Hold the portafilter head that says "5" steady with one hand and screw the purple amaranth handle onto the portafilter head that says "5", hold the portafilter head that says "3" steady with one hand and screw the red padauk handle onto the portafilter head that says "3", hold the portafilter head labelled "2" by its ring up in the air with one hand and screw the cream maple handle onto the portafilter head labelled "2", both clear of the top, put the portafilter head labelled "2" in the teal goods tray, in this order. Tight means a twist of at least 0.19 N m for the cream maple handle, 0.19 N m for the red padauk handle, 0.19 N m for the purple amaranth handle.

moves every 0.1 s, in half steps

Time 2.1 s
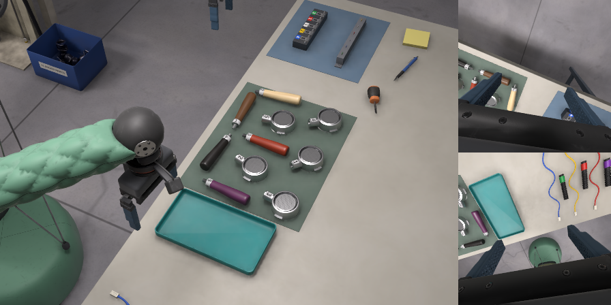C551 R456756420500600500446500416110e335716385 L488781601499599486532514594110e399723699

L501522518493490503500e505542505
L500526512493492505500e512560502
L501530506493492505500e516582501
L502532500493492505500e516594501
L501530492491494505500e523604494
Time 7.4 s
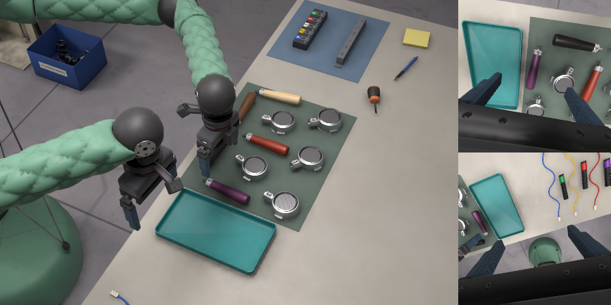C551 R456756420500600500446500416110e334715385 L487794482499600500554500584110e454767600

L496500499500500498460
L496506499500498498460
L496524501500498500460
L498542502498500500460
L498564502
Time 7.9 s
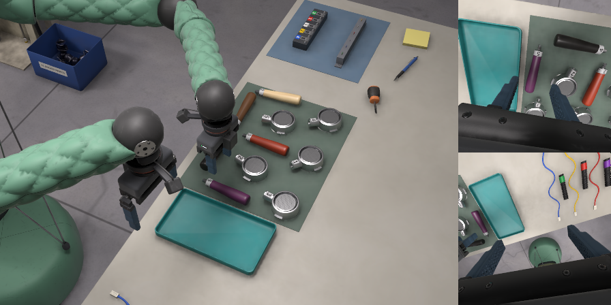C551 R456756420500600500446500416110e334715385 L487800482500600500554500584045e454770602

L498580500
L498588500e493538491
L496584499
L496568499
L496552499
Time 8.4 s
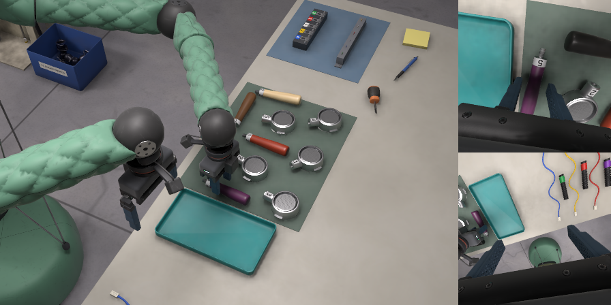C551 R456756420500600500446500416110e334715385 L487823482500600500554500584043e452780603

L498528500
L498512502
L496502499
hold
L498496500500500500460
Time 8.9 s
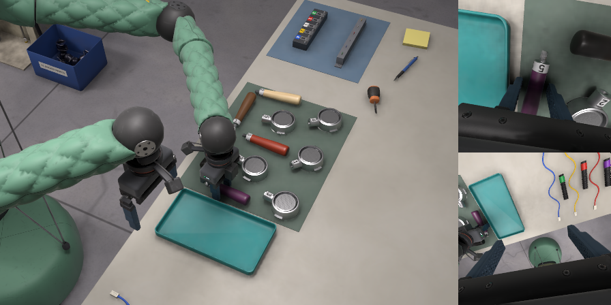C551 R456756420500600500446500416110e334715385 L487828482500600499554500584043e451782603

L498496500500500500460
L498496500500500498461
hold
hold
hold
